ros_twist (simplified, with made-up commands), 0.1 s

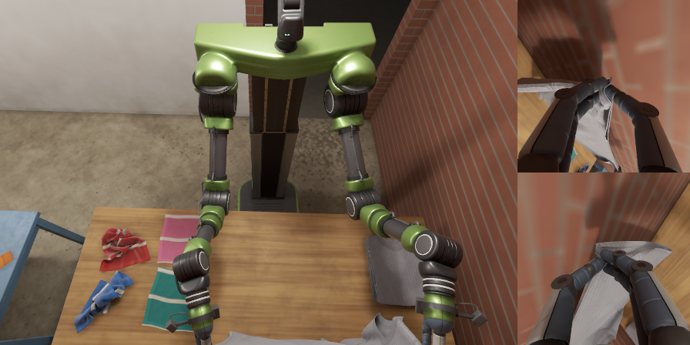R 845 -227 1433, 73 5 -68, -62 -36 -70, 0, tips 0 -7 146, 12 4 147, -12 5 148. L 844 299 1567, 81 0 -58, 53 -42 74, 0, tips 0 9 146, 12 -4 147, -12 -4 147. Base. Camera 752 -91 2293, -46 1 -89, 1 100 0

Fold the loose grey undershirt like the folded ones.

right_twist: {linear: {x: 0.101, y: 0.012, z: -0.035}, angular: {x: -0.02, y: 0.09, z: 0.03}}
right_gripper: {position: 0.000}
right_thumb: {thumb_x: 0.000, thumb_y: 0.000, thumb_z: 0.000}
right_index: {index_x: 0.000, index_y: 0.000, index_z: 0.000}
right_middle: {middle_x: 0.000, middle_y: 0.000, middle_z: 0.000}
left_twist: {linear: {x: 0.098, y: 0.009, z: -0.038}, angular: {x: -0.02, y: 0.12, z: -0.01}}
left_gripper: {position: 0.000}
left_thumb: {thumb_x: 0.000, thumb_y: 0.000, thumb_z: 0.000}
left_index: {index_x: 0.000, index_y: 0.000, index_z: 0.000}
left_middle: {middle_x: 0.000, middle_y: 0.000, middle_z: 0.000}
cmd_vel: {linear: {x: 0.000, y: 0.000}, angular: {z: 0.00}}
